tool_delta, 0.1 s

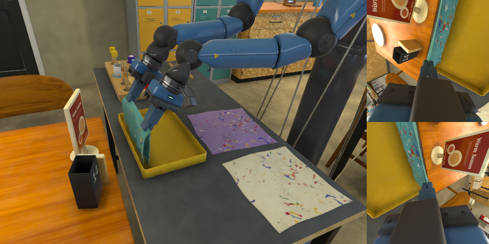R -155 381 718, -49 84 -22, -76 -54 -35, 2. L -82 380 559, -49 84 -23, 77 54 35, 2. Base. Camera 509, 3 54 84, 100 -5 0

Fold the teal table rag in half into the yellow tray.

R500497501500500500498 L500503501500500500498 B500500500
